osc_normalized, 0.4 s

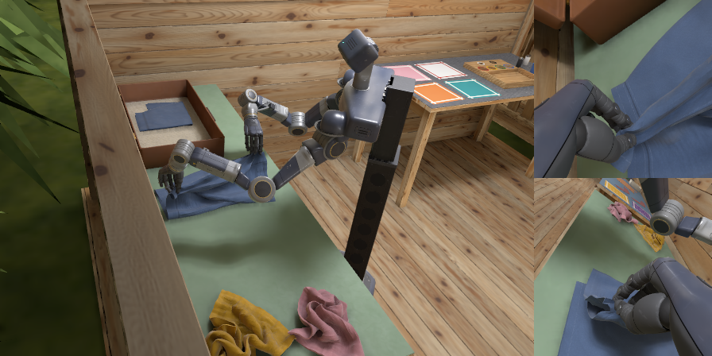R 397 47 128, -19 23 -96, -48 83 29, 0, tips 18 51 120, 22 60 127, 2 50 124, -13 47 121, -27 49 110. L 609 386 89, -9 9 -99, -80 58 13, 0, tips 16 -35 125, 21 -50 126, 6 -50 126, -12 -47 121, -28 -84 110. Base. Camera -79 1647 1165, 21 -79 -58, -95 -31 9

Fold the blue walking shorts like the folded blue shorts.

[0.115, -0.123, -0.160, 0.125, 0.100, 0.051, 1.00, 0.000, 0.000, 0.000, 0.000, 0.000, 0.000, 0.000, 0.000, 0.000, 0.000, 0.000, 0.000, 0.000, 0.000, 0.000, 0.082, -0.070, -0.079, 0.174, 0.145, -0.024, 1.00, 0.000, 0.000, 0.000, 0.000, 0.000, 0.000, 0.000, 0.000, 0.000, 0.000, 0.000, 0.000, 0.000, 0.000, 0.000, 0.000, 0.000, 0.000]
